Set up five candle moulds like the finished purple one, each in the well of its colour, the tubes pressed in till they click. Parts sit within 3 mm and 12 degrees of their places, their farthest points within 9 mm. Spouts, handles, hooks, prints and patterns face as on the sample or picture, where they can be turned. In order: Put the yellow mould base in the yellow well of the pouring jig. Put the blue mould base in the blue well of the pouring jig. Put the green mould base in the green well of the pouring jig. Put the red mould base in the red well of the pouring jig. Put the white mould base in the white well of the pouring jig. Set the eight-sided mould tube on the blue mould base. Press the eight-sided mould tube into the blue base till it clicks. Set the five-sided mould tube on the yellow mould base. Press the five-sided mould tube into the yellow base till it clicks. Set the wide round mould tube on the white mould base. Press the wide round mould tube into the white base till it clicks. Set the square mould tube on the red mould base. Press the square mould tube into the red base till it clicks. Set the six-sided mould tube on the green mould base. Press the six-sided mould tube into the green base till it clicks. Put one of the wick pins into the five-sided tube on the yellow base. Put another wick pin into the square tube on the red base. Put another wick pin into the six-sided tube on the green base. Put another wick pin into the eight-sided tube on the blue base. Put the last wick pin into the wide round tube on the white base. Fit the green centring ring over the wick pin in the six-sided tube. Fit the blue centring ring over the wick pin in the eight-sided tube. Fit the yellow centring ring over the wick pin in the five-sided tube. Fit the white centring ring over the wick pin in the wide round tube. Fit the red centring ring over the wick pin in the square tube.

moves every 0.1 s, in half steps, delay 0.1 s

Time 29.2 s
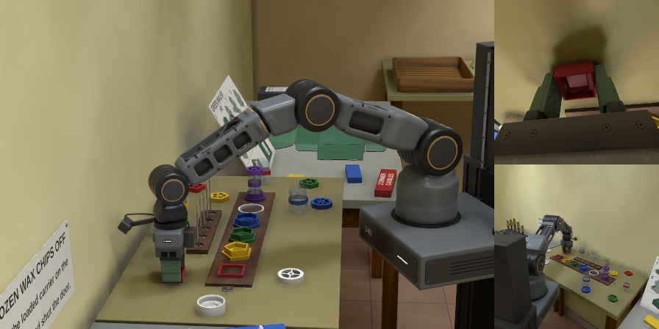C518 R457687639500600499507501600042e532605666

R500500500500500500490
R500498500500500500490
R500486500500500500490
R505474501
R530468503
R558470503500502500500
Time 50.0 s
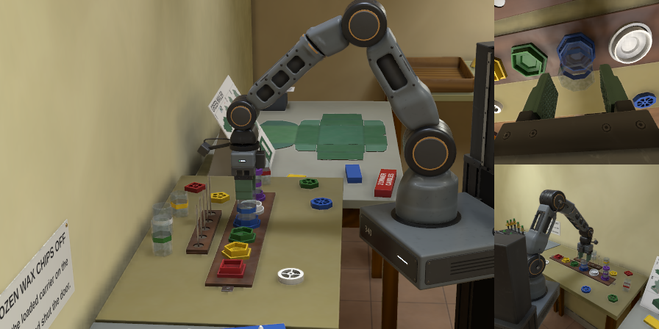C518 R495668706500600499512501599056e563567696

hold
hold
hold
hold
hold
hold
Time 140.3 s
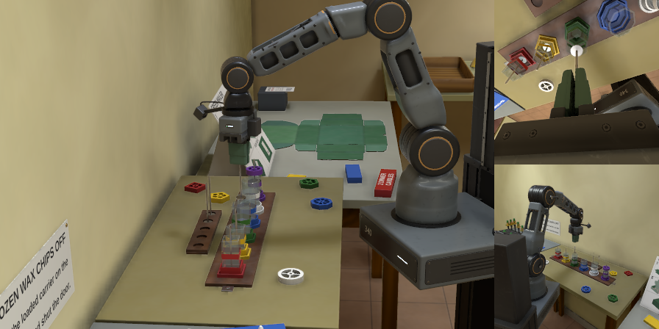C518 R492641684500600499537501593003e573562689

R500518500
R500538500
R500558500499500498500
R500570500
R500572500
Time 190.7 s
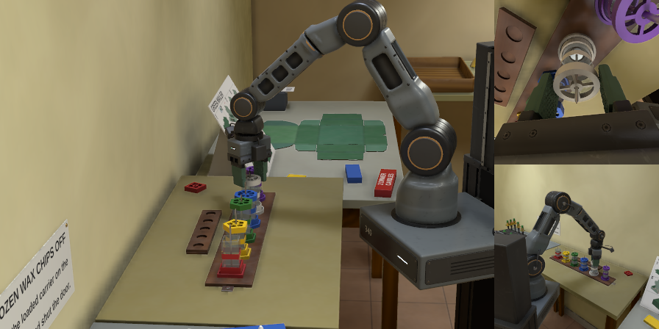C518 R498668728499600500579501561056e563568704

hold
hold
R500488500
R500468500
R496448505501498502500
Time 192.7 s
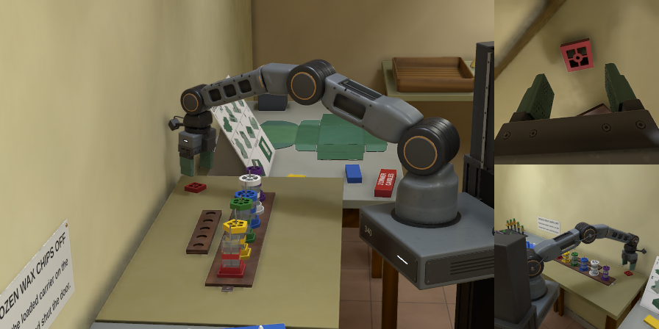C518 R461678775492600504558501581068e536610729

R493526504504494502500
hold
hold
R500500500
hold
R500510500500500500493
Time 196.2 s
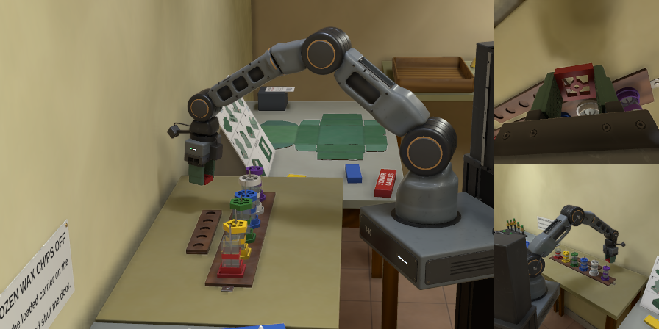C518 R468670739490599504545501589042e544585712

R517478401499492498500
R517476401499490498500
R517476401500490500500
R520476402500490500500
R517476401497490499500
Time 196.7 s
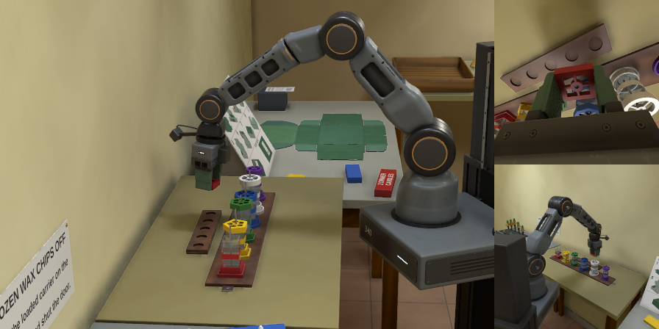C518 R473664712489599504537500593042e552574699

R517476401497492499500
R517476401500492500500
R519476400500490500500
R517476401499490498500
R518478403499490498500
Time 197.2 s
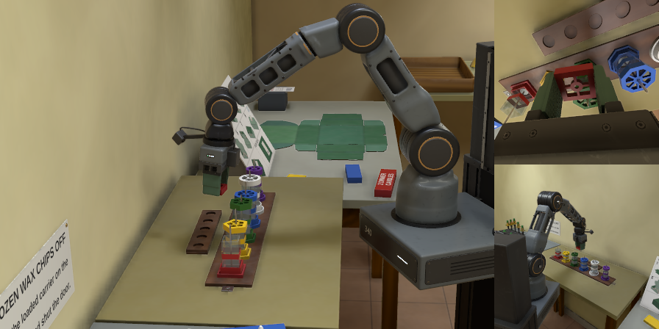C518 R479657684489599503529501596042e559569689

R517478401498490501500
R519476400498492501500
R519480400500492500500
R517486401499490498500
R518498410499490498500
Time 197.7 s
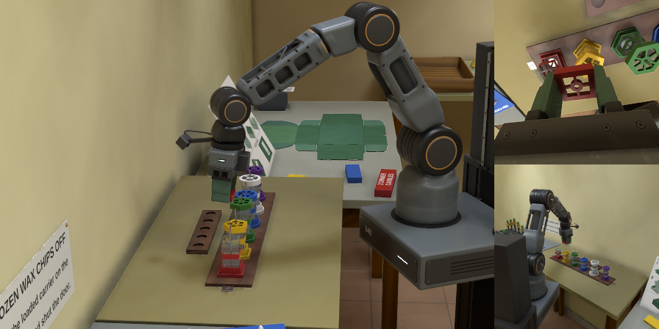C518 R484651656489599502520500598042e564567680

R513514425498490501500
R509528448500492500500
R503532475500494500500
R502524492
R502510499498498501500
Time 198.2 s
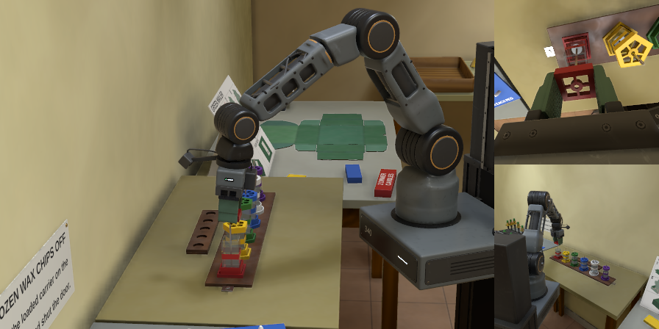C518 R487657641489599501513501599042e562570673

hold
hold
R498508501
R497518499
R497522499
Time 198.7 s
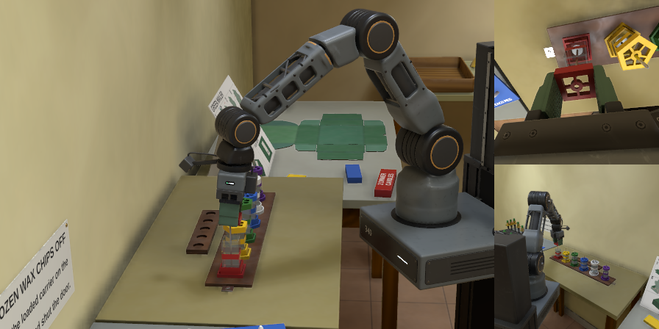C518 R487659641489599500512501599042e561570673

R500524500
R501532502
R500536500
R500528500
R501518502
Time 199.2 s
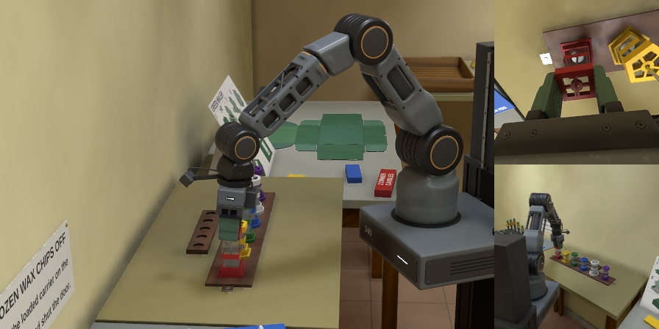C518 R487667641489599500512501599042e558572672

R501510502
R500506500
hold
hold
hold
R500500500500500500538
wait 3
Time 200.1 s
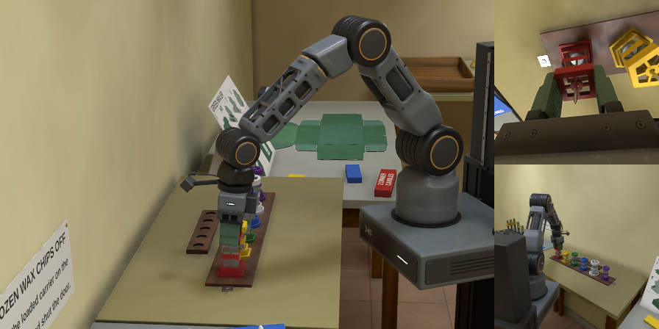C518 R487669641489599500512501599042e557573671

hold
hold
hold
hold
hold
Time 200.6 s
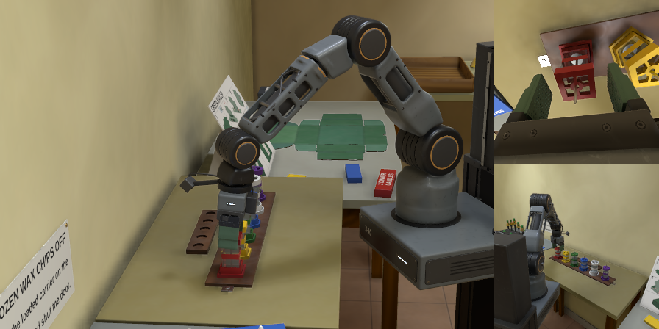C518 R487669641489599500512501599080e557573671

hold
R500498500
R500482500
R500460500
R504442502
R513432506
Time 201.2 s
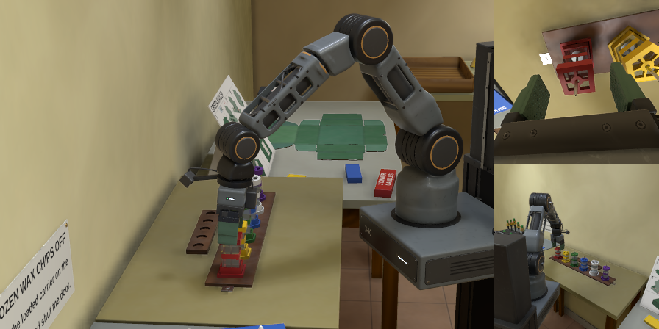C518 R487663641489599500512501599080e561570673

R530424515
R547422521
R565432526
R575446532
R572460531
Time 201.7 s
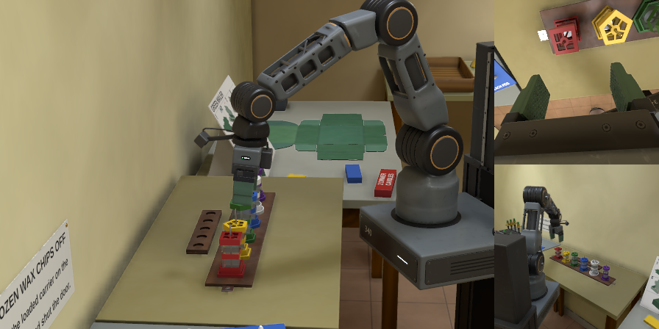C518 R497645646489599500512501599080e574563679

R560472527
R545488520501500497500
R529500513
R513504506
hold
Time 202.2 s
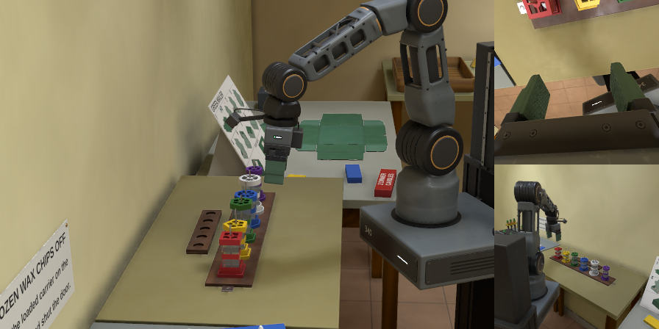C518 R512638652489599500512501599080e590559686

hold
hold
hold
hold
hold
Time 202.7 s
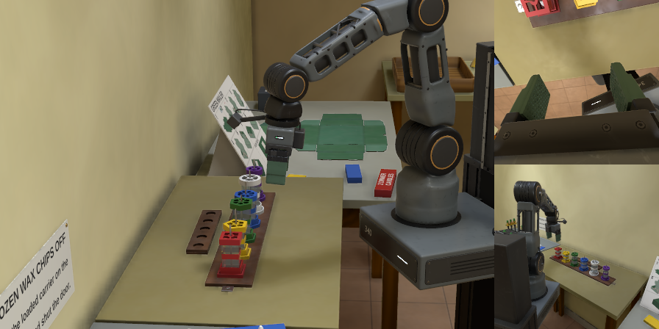C518 R512639652490599500512501599080e589559686

hold
hold
hold
hold
hold
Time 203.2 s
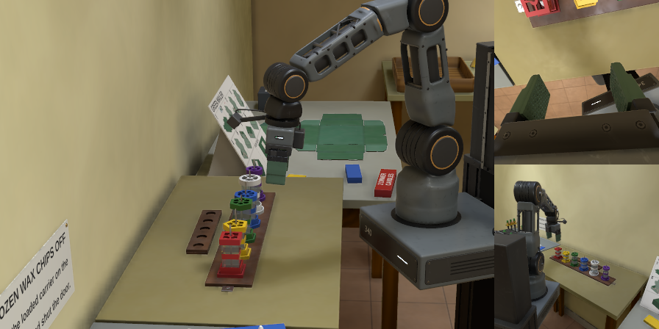C518 R512639652490599500512501599080e589559686

done
